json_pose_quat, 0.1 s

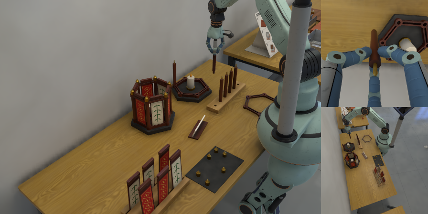R 530 -235 222, 0 0 -100, 46 89 0, 12, tips 0 -14 146, 13 7 146, -12 7 146. Base. Camera -370 1179 1069, 55 -59 -59, -75 -66 -4
{"arm": {"position": [0.530, -0.235, 0.222], "rotation": [0.001, 0.236, 0.972, 0.002], "gripper": 0.012, "thumb": [0.000, -0.014, 0.146], "index": [0.013, 0.007, 0.146], "middle": [-0.012, 0.007, 0.146]}, "base": [0.000, 0.000, 0.000]}

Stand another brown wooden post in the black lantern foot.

{"arm": {"position": [0.579, -0.207, 0.217], "rotation": [0.004, 0.236, 0.972, 0.003], "gripper": 0.000, "thumb": [0.000, -0.002, 0.139], "index": [-0.004, -0.002, 0.136], "middle": [0.005, -0.003, 0.135]}}
